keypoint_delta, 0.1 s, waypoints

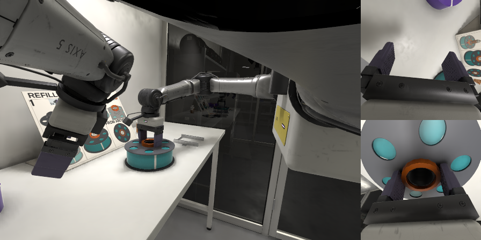R -112 222 654, 0 100 0, -85 0 53, 69. L -211 113 282, -53 84 10, -37 -34 86, 94. Base. Camera 304, 1 19 98, 100 -4 0

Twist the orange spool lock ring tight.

R498501501447500471558500530 L500500500500501501500501501 B500500500
